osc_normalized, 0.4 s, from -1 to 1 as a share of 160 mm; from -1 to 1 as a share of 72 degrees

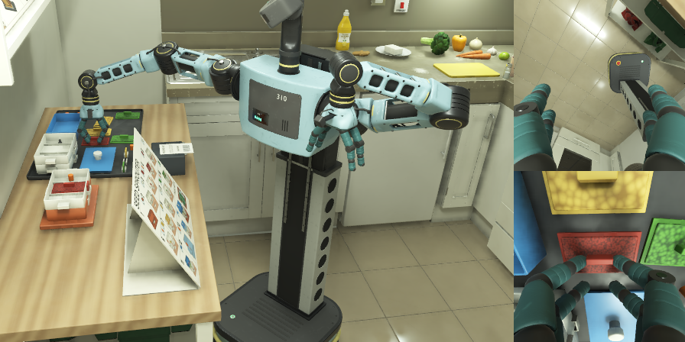R 287 -708 31, 8 9 -99, -74 67 0, 29, tips 19 -22 131, 19 23 132, -19 20 131, -19 -20 131. L 260 309 325, 0 0 -100, -8 -100 0, 112, tips 19 66 131, 19 -66 131, -19 -66 131, -19 66 131. Base. Camera 1303 895 927, -68 -54 -49, -64 77 4

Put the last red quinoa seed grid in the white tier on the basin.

[0.000, 0.000, 0.000, 0.000, 0.000, 0.000, 0.78, 0.000, 0.048, -0.015, 0.000, -0.053, -0.016, 0.000, -0.052, -0.015, 0.000, 0.056, -0.020, 0.000, 0.000, 0.000, 0.000, 0.000, 0.000, -1.00, 0.000, 0.000, 0.000, 0.000, 0.000, 0.000, 0.000, 0.000, 0.000, 0.000, 0.000, 0.000, 0.000, 0.000, 0.000]
